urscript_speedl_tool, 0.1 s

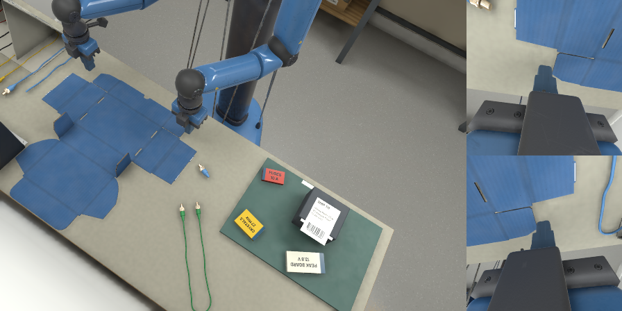R -362 886 729, 0 100 0, -85 0 53, 0. L -21 885 514, 0 100 0, -85 0 53, 0. Base. Camera 1754, 12 89 43, 99 -13 0

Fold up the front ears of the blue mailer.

speedl(in_tool([0.004, -0.004, 0.062, 0.00, 0.00, 0.00]), a=5) # right
rq_move(255) # right
speedl(in_tool([-0.001, 0.010, 0.062, 0.00, 0.00, 0.00]), a=5) # left
rq_move(255) # left
set_base([0.000, 0.000, 0.00])
